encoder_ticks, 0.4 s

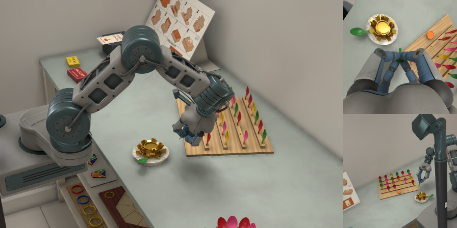R joints 80 -57 38 97 -48 49 27, 472 -129 110, -2 54 -84, 97 -20 -15, 8, tips 0 -13 156, 13 0 156, 0 14 157, -14 0 156. Torso joints 585. Base. Camera -285 -1374 1085, 42 74 -53, 88 -48 1
2959,1403,2482,3155,1498,2608,2357,8,0,-13,156,13,0,156,0,14,157,-14,0,156,585,0,0,2048

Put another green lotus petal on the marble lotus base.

2900,1718,2756,3107,1247,2677,2534,0,0,-11,155,9,0,155,0,8,154,-9,0,154,585,0,0,2048
